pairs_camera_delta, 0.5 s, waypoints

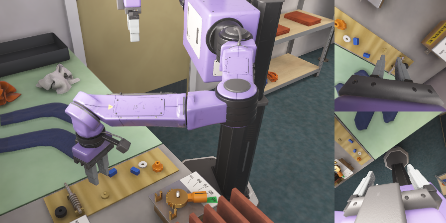R -111 -263 1028, 0 81 58, -18 -57 80, 94. L -183 168 831, 0 81 59, -52 50 -69, 30. Base. Camera 749, 0 -81 -58

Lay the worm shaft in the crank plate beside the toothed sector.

R: position x=+0 y=+0 z=+0 rotation rx=+0.0 ry=+0.1 rz=+0.0 | L: position x=-92 y=+24 z=+34 rotation rx=-0.3 ry=+17.2 rz=+13.0
